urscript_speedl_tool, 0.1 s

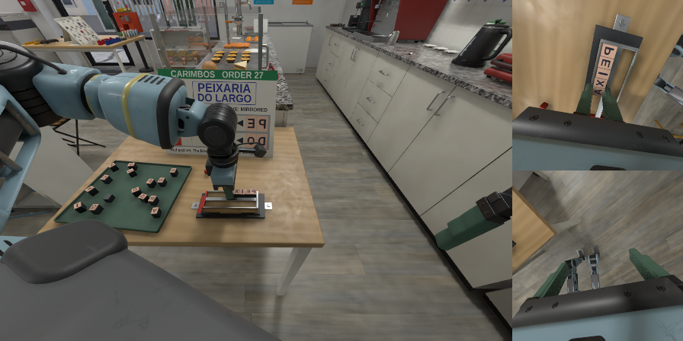R 308 224 70, 0 100 0, 91 0 -41, 110. L -74 386 300, 0 100 0, -1 0 -100, 19. Base. Camera 439, 0 71 70, 100 0 0

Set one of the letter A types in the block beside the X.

speedl(in_tool([0.000, 0.000, 0.000, 0.00, 0.00, 0.00]), a=5) # right
rq_move(0) # right
speedl(in_tool([0.000, 0.000, 0.000, 0.00, 0.00, 0.00]), a=5) # left
rq_move(176) # left
set_base([0.000, 0.000, 0.00])
